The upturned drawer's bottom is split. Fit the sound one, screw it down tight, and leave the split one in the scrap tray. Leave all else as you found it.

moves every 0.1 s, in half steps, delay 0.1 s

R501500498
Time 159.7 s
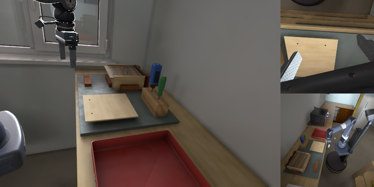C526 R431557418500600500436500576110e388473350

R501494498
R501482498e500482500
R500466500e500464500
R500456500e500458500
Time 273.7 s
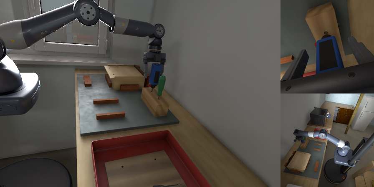C526 R529574454513594469594498534080e446506437

R497516501456502480500
R501522491458502481500
R505524484461502483500
R504524482471502486500
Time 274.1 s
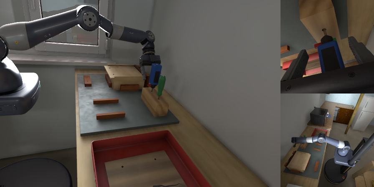C526 R530578454525576441594495534080e445515446

R506522480482500491500
R510516480492500495500
R513512487
R517506496
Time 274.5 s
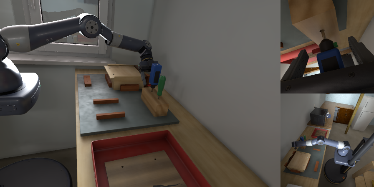C526 R532583450529567432594494534080e446521446

R518500504500500500500
R514498504
R511500502
hold
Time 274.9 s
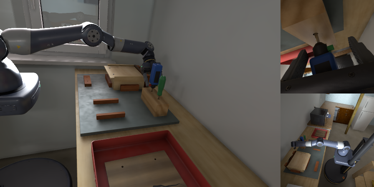C526 R535583451529567431594494533080e448530447

hold
hold
hold
R494496499
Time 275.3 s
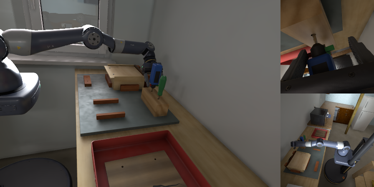C526 R536583451529567432594494533080e448530447

R486494500
R475490513505500503500
R465484525511500505500
R458474533517498506500
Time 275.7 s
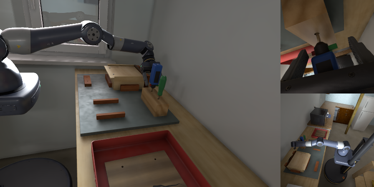C526 R532582453528569433594494533080e446521448

R451466533522498509500
R435456521529500514500
R422452503534500517500
R414446491539498517500
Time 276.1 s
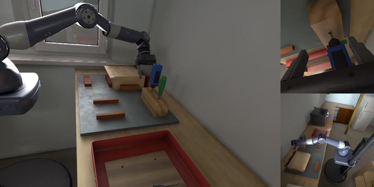C526 R520574459523582448594495533080e438497443

R411446487540498518500
R411444487539500520500
R410444489539500520500
R412444490538500519500
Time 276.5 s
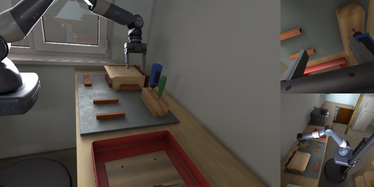C526 R500563458511596475594498533080e424473430

R419448490534498517500
R439460492528498513500
R461472494518500509500
R482486496510500506500
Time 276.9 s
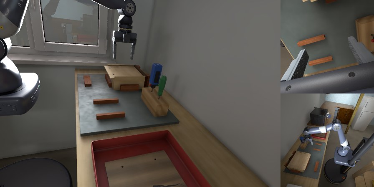C526 R485553456502600498594499534080e413463421

hold
hold
hold
hold
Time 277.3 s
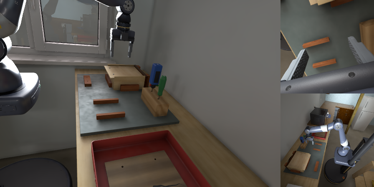C526 R483552456500600501594500534080e413463420

hold
hold
R498498499
hold
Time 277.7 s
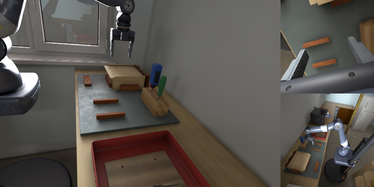C526 R483552456500600500594500534080e413463420

hold
hold
hold
hold
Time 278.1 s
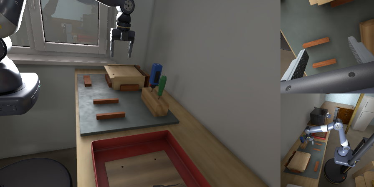C526 R483552456500600500594500534080e413463420

done
